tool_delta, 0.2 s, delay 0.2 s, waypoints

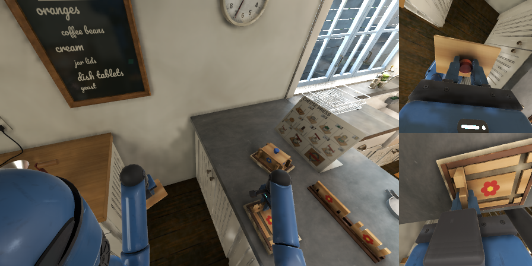R 308 781 355, 0 100 0, 31 0 -95, 15. L -226 690 365, -3 97 22, 79 -11 60, 29. Base. Head 22 42. Camera 834, 0 67 74, 100 0 0

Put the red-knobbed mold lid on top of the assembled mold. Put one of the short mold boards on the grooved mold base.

R500500503500499500519 L501501500500500500471 B500500500
